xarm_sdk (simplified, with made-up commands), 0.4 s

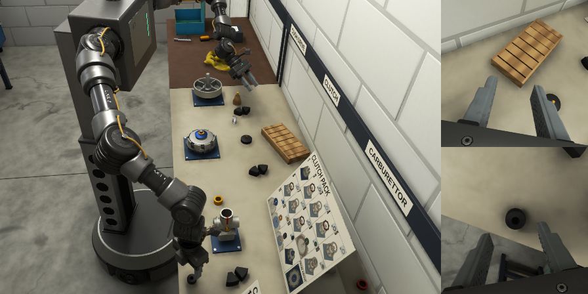R 443 -653 71, 0 0 -100, 79 -62 0, 53. L 554 212 209, 68 -35 -64, -45 -89 0, 40. Base. Camera 594 -1262 1105, -9 75 -65, 99 14 3
right.set_servo_cartesian([442.8, -653.0, 70.7, 180.0, 0.0, 51.8])
right.set_gripper_position(406)
left.set_servo_cartesian([554.1, 212.0, 209.1, 180.0, -50.0, -26.7])
left.set_gripper_position(312)
base.move(0.0, 0.0, 0.0)

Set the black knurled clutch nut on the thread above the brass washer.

right.set_servo_cartesian([443.4, -654.3, 29.3, 180.0, 0.0, 51.8])
